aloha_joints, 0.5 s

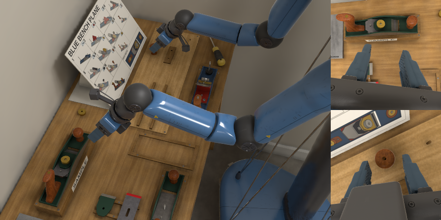R joints 21 7 81 -5 -56 9, 562 -414 63, 48 -26 -84, -47 -88 0, 56. L joints -5 25 90 0 -80 159, 695 162 254, 57 -5 -82, -38 -90 -21, 50. Torso joints 845. Base. Camera 456 839 1269, 4 -60 -80, -100 -6 0
[-0.087, 0.434, 1.575, 0.001, -1.400, 2.768, 0.53, 0.360, 0.130, 1.418, -0.083, -0.975, 0.151, 0.60, 0.845, 0.000, 0.000, 0.000]

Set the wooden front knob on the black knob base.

[-0.088, 0.435, 1.574, 0.001, -1.400, 2.768, 0.53, 0.361, 0.193, 1.254, -0.089, -0.874, 0.161, 0.60, 0.845, 0.000, 0.000, 0.000]
